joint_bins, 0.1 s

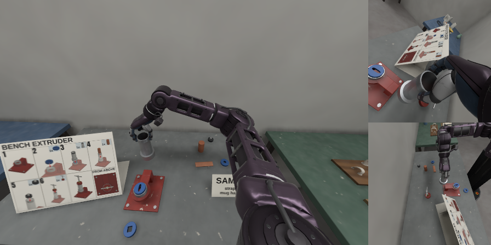R joints 81 50 -66 101 91 -71 -6, 518 -130 267, 1 -1 -100, 57 82 0, 41, tips 12 11 105, 20 65 105, 5 64 105, -9 35 47, -19 35 43. Torso joints 641. Base. Camera 122 -54 617, 65 -47 -59, -58 -81 0

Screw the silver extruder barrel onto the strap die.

128 128 125 141 128 131 132 84 128 128 128 128 128 128 128 128 128 128 128 128 128 128 128 129 128 128 128
